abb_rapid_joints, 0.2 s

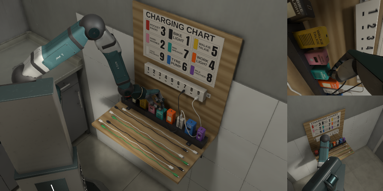R joints 87 51 116 -44 -46, 78 -578 958, -41 -47 -78, 62 -77 13, 0, tips 19 37 124, 16 58 125, 7 45 63. Torso joints 784. Base. Camera -923 -260 1989, 72 -16 -67, -22 -98 0
MoveAbsJ [86.8,50.9,116.2,-44.0,-46.4], vmax, fine, tool0;
g_MoveTo 0.0;
Set_thumb [19.5,37.1,124.2];
Set_index [15.9,57.6,125.0];
Set_middle [6.7,45.1,62.6];
Set_torso [784.3];
Set_base [0.0,0.0,0.0];

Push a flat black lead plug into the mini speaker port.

MoveAbsJ [86.6,51.3,115.6,-43.6,-46.3], vmax, fine, tool0;
Set_thumb [19.7,64.3,111.1];
Set_index [21.7,30.2,111.1];
Set_middle [6.7,45.2,62.6];
